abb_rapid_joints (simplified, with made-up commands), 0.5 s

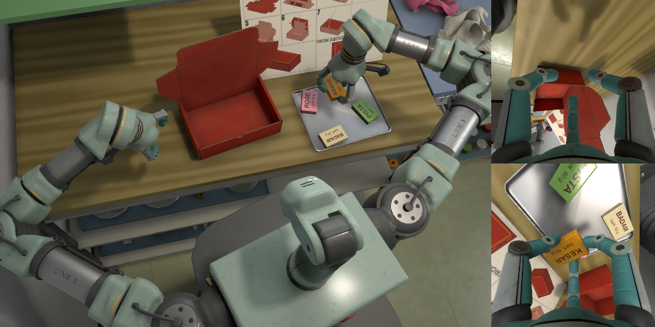R joints 98 71 -98 112 -122 107 76, 422 -394 91, 0 1 -100, -35 94 1, 43, tips 0 -31 147, 22 13 145, -27 17 146. L joints 84 41 -74 119 -131 98 93, 498 104 141, 30 -30 -91, 70 71 0, 53, tips 0 35 147, 30 -17 146, -30 -17 146. Torso joints 337. Base. Camera -37 176 1116, 34 -22 -91, -47 -88 4
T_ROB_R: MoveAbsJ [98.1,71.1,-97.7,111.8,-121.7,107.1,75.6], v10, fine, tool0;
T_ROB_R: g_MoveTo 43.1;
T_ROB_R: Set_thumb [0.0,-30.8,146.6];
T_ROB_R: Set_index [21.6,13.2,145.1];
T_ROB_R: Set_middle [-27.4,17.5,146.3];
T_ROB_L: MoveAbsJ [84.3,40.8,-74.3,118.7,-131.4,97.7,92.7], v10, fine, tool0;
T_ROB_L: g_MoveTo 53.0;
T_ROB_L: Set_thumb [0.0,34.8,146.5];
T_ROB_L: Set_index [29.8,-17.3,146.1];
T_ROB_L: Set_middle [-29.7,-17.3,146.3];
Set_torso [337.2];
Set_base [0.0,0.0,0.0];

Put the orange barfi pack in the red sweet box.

T_ROB_R: MoveAbsJ [94.9,54.1,-91.8,122.7,-119.8,106.7,100.2], v300, fine, tool0;
T_ROB_R: g_MoveTo 28.0;
T_ROB_R: Set_thumb [0.0,-21.6,144.1];
T_ROB_R: Set_index [16.7,10.0,143.4];
T_ROB_R: Set_middle [-18.3,7.5,142.3];
T_ROB_L: MoveAbsJ [84.4,40.8,-74.3,118.6,-131.4,97.8,92.7], v10, fine, tool0;
T_ROB_L: g_MoveTo 53.2;
T_ROB_L: Set_thumb [0.0,35.0,146.7];
T_ROB_L: Set_index [29.8,-17.1,145.9];
T_ROB_L: Set_middle [-29.9,-17.5,146.4];
